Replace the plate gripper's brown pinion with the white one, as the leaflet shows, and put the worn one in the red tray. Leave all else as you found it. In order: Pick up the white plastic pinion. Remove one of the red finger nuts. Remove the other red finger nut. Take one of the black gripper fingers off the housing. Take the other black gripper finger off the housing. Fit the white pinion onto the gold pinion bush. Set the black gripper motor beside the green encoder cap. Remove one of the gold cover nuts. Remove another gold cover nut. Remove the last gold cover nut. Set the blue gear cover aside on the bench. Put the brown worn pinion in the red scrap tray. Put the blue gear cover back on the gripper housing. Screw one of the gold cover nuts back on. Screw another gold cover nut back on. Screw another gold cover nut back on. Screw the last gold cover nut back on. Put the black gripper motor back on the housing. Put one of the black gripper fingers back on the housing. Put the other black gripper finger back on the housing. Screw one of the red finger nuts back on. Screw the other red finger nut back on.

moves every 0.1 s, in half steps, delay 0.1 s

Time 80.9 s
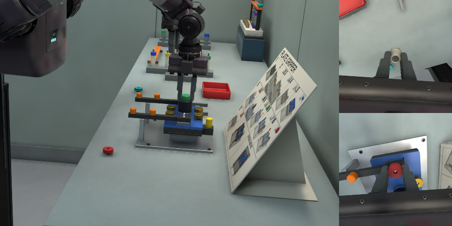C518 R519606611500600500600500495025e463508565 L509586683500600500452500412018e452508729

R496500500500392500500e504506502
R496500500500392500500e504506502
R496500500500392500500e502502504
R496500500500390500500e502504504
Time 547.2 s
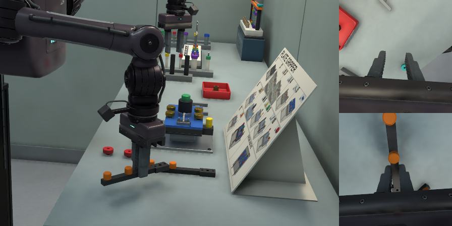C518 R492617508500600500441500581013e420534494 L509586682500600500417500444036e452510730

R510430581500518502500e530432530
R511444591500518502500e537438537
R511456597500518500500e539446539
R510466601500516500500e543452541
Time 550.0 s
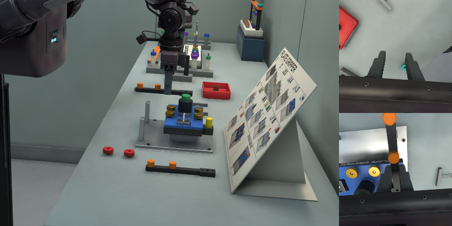C518 R505602612500600500506500600013e464512553 L509586683500600500417500444036e452510730

hold
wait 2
R500500498
R500502498
R498504498
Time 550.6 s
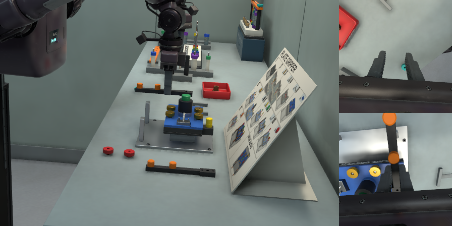C518 R505602612500600500506500600013e464512552 L509586683500600500417500444036e452510730

R498506498
R498508498
R498508500
R498508500
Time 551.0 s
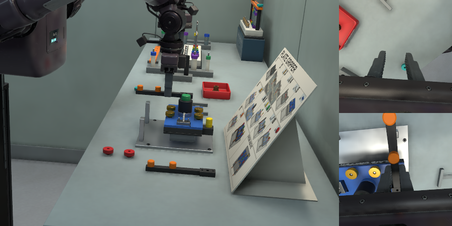C518 R506604612500600500506500600013e464513552 L509586683500600500417500444036e452510730

R498510498
R496510498
R496508498
R496508498
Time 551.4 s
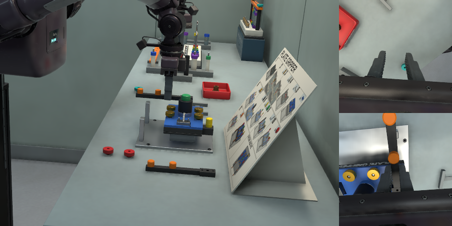C518 R506607612500600500506500600013e465514553 L509586683500600500417500444036e452510730

R498508498
R498508498
R498508500
R496510500
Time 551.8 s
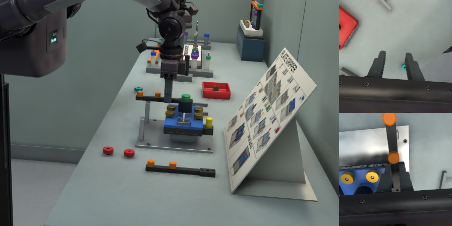C518 R506609612500600500506500600013e466516553 L509586683500600500417500444036e452510730

R496508498
hold
hold
R498498498
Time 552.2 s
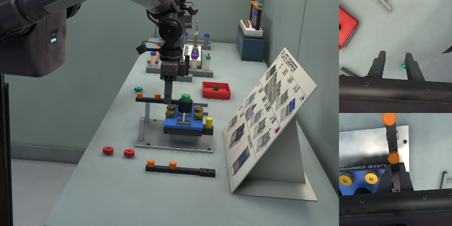C518 R506610612500600500506500600013e466516553 L509586683500600500417500444036e452510730

hold
hold
hold
R498500498500500500523
hold
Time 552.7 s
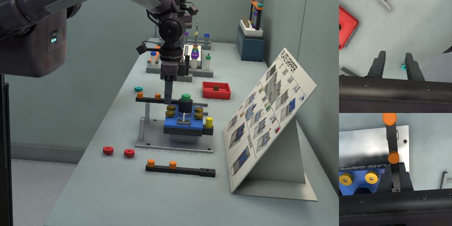C518 R506610612500600500506500600013e466516553 L509586683500600500417500444036e452510730

hold
hold
R496498500
hold
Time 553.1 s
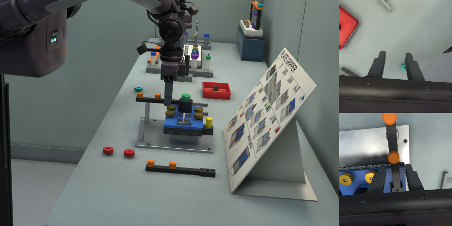C518 R506610612500600500506500600036e466516553 L509586683500600500417500444036e452510730

R496496498
R498480498
R496456496
R500438480e481462493
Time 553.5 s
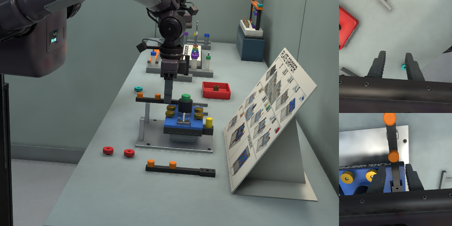C518 R506607612500600500506500600036e466515553 L509586683500600500417500444036e452510730

R501432460e467448485
R505446432e466460467
R509470410e472480450
R512488399
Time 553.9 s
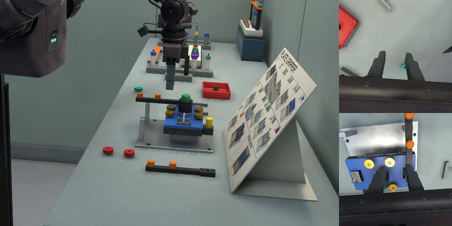C518 R507595601500600500506500600036e459506547 L509586683500600500417500444036e452510730

R514496397
R512500399
R510502398
R510504398
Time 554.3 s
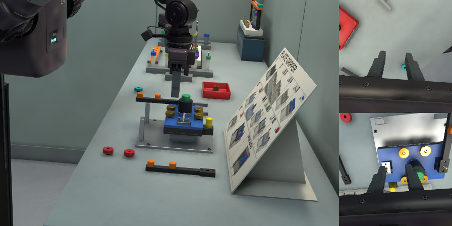C518 R510594579500600500506500600036e453505534 L509586682500600500417500444036e452510730

R512508399
R512514399
R511520401
R511528405
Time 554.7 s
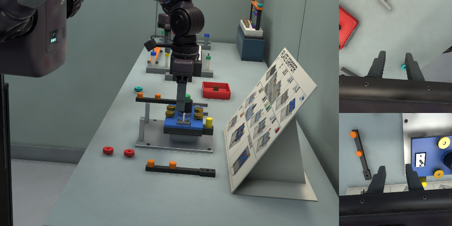C518 R514597556500600500506500600036e448507525 L509586682500600500417500444036e452510730

R509536406
R508548416
R507562428e508554473
R506570448e512560475
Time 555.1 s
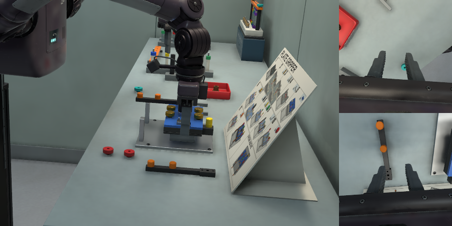C518 R516606537499600500506500600036e447513518 L509586682500600500417500444036e452510730

R502570470e513552485
R499546490498500498500
R496516498
hold
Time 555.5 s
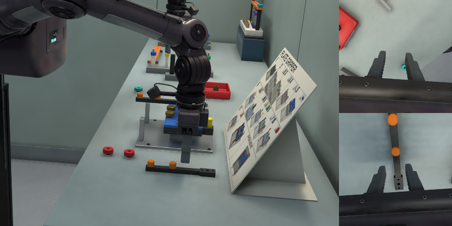C518 R517619531500600500506500600036e449523514 L509586682500600500417500444036e452510730

hold
hold
hold
R500500502
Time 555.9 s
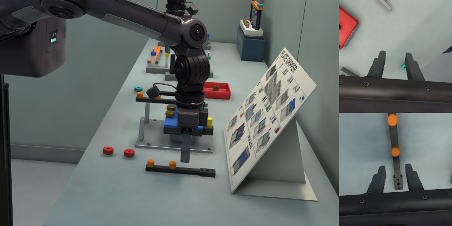C518 R517618531500600500506500600036e448523514 L509586682500600500417500444036e452510730

hold
hold
hold
R498522502e510522501
R500544502e514538499
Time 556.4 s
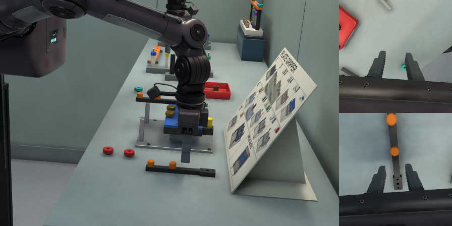C518 R517619531500600500506500600036e449523514 L509586682500600500417500444036e452510730

R500544500e514534501
R500530500
R496516502
R496504502
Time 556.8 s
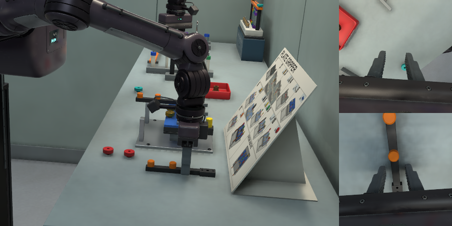C518 R518627532500600500506500600036e451529514 L509586682500600500417500444036e452510730

hold
hold
R498498500500498500464
hold
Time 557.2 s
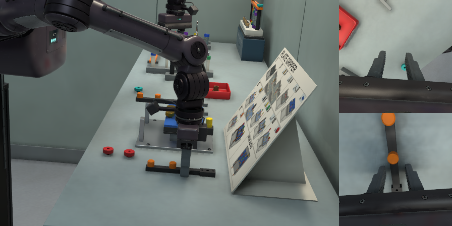C518 R518628532500600500506500600036e451530513 L509586682500600500417500444036e452510730

R498498500
hold
hold
hold
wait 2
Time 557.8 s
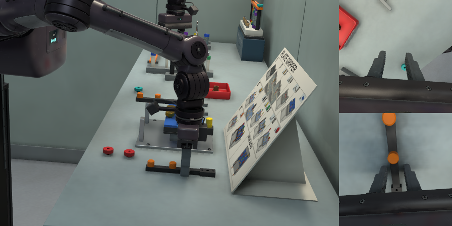C518 R518628532500600500505500600023e451530514 L509586682500600500417500444036e452510730

hold
hold
R498494500
R498470500
R496442504
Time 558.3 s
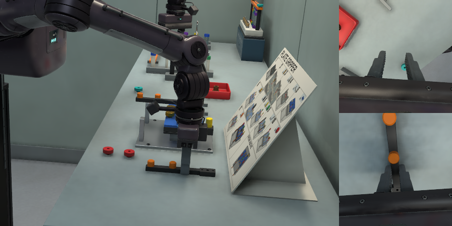C518 R518628532500600500505500600013e451530514 L509586682500600500417500444036e452510730

R493418514
R488408527
R483414545
R477426566e497456520
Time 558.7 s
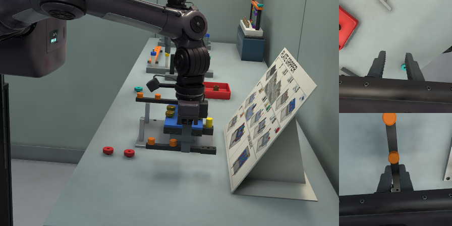C518 R517612535501600500505500600013e447523513 L509586682500600500417500444036e452510730

R472444582e502454528
R469460592e506458533
R467478596502502500500e509466535
R467490596e516480533
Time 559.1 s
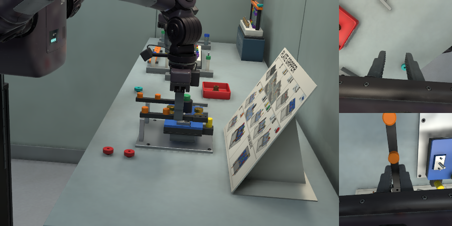C518 R511599552500600499505501600013e447513518 L509586682500600500417500444036e452510730

R469500588
R474508574
R480516551
R488522527
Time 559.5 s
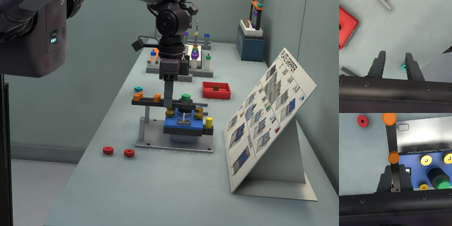C518 R505599571501600500506500600013e450510524 L509586683500600500417500444036e452510730

R493516510
R496504502
hold
hold
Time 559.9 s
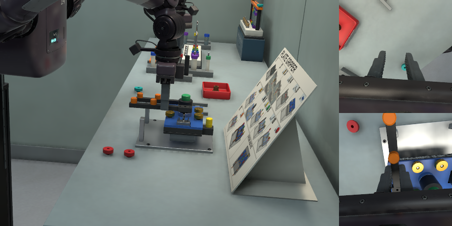C518 R503602575500600500506500600013e452512525 L509586682500600500417500444036e452510730

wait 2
R498500498
R498506498
R498508498
R498508498
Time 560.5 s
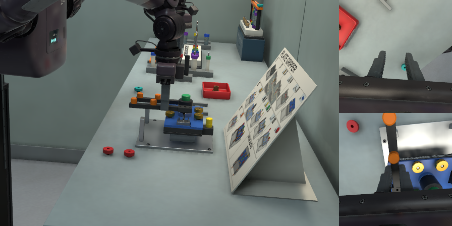C518 R503603575500600500506500600013e452512525 L509586683500600500417500444036e452510730

R498510498
R496512500500500502500
R498498498500500500500
R498496498500500502500
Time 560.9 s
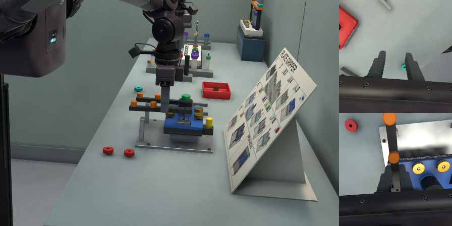C518 R504604575502600500506500600013e452513524 L508586683500600500417500444036e452510730

hold
hold
hold
hold
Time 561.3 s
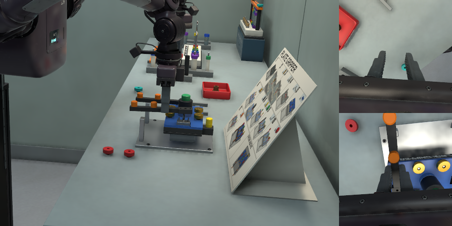C518 R504604575501600500506500600013e452513525 L509586683500600500417500444036e452510730

R496492500500500502500
R496486500
R498488500500500502500
hold
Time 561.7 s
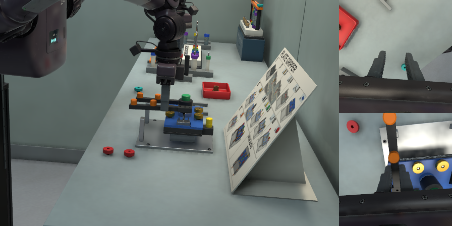C518 R503603575500600500506500600013e452512525 L509586682500600500417500444036e452510730

hold
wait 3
R496500498
hold
R496498498
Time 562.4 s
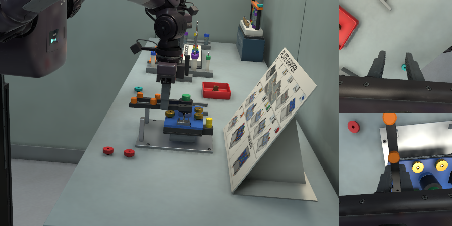C518 R503602575499600500506500600013e452512525 L509586683500600500417500444036e452510730

hold
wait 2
R498504498
R500508498500500498500
R500510500
